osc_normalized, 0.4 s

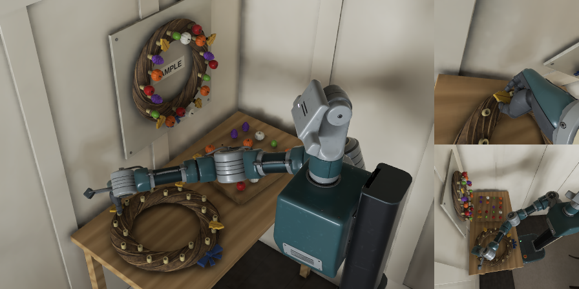R 705 60 74, 3 -1 -100, 82 -58 3, 17, tips 14 24 124, 15 69 126, 7 44 66, -10 42 58, -22 40 53. Base. Camera -247 903 1317, 43 -65 -62, -83 -56 0

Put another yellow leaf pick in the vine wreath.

[-0.003, -0.001, -0.012, 0.000, 0.000, 0.000, 0.58, -0.003, -0.057, 0.008, -0.003, 0.061, 0.007, 0.000, 0.000, 0.000, 0.000, 0.000, 0.000, 0.000, 0.000, 0.000, 0.000, 0.000, 0.000]
